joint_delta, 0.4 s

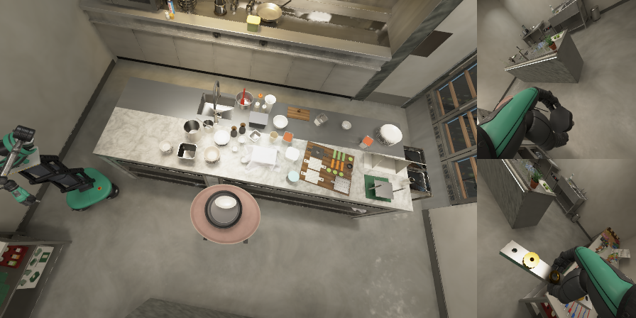R joints 66 40 -37 116 48 -114 53, 468 -184 385, 0 -1 -100, 99 -15 0, 26, tips 15 27 125, 24 68 125, 6 68 125, -10 43 56, -22 42 50. L joints -23 140 36 116 97 -56 70, 470 180 386, 0 0 -100, -99 -15 0, 48, tips 14 -13 124, 24 -76 125, 6 -75 125, -10 -43 55, -22 -42 51. Torso joints 449. Base. Camera 1341 1363 1925, -31 20 -93, 44 90 5

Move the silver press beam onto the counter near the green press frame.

R502498500499500499500485t504534486i498481494m499484493r500499500l500500500 L500499500500500500499485t502477496i499511498m500511497r500501500l500500500 B522500522
